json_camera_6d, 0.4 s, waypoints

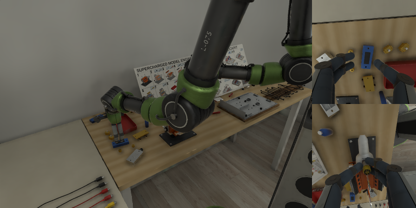R 132 43 978, -2 92 39, 52 35 -78, 5, tips 0 -11 145, 12 11 146, -12 13 146. L -176 143 928, 3 87 49, -38 -45 81, 42, tips 0 30 145, 12 -29 146, -12 -29 147. Base. Camera 1421, -3 -87 -50
{"right": {"position": [0.132, 0.043, 0.978], "rotation": [0.854, -0.187, 0.486, 0.520, 0.346, -0.781], "gripper": 0.005, "thumb": [0.000, -0.011, 0.145], "index": [0.012, 0.011, 0.146], "middle": [-0.012, 0.013, 0.146]}, "left": {"position": [-0.176, 0.143, 0.928], "rotation": [-0.924, 0.213, -0.319, -0.382, -0.447, 0.809], "gripper": 0.042, "thumb": [0.000, 0.030, 0.145], "index": [0.012, -0.029, 0.146], "middle": [-0.012, -0.029, 0.147]}, "base": [0.000, 0.000, 0.000]}

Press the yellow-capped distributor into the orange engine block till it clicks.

{"right": {"position": [0.132, 0.043, 0.978], "rotation": [0.854, -0.187, 0.486, 0.520, 0.346, -0.781], "gripper": 0.021, "thumb": [0.000, -0.019, 0.145], "index": [0.012, 0.019, 0.146], "middle": [-0.012, 0.020, 0.146]}, "left": {"position": [-0.176, 0.143, 0.928], "rotation": [-0.924, 0.213, -0.318, -0.382, -0.448, 0.809], "gripper": 0.042, "thumb": [0.000, 0.030, 0.145], "index": [0.012, -0.028, 0.146], "middle": [-0.012, -0.029, 0.147]}, "base": [0.000, 0.000, 0.000]}
